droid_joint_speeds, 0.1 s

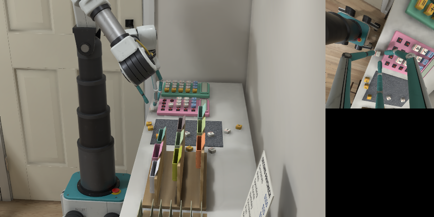R joints 42 30 -102 132 31 -92 112, 257 9 45, 6 5 -100, 99 -12 6, 34, tips 0 -24 200, 20 12 200, -20 12 200. Torso joints 488. Base. Camera 464 -1842 853, -8 91 -41, 100 9 0

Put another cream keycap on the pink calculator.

[-0.03, 0.00, -0.01, -0.05, -0.03, 0.03, -0.02, 0.80, 0.000, 0.000, 0.000, 0.000, 0.000, 0.000, 0.000, 0.000, 0.000, 0.000, 0.000, 0.000, 0.00]
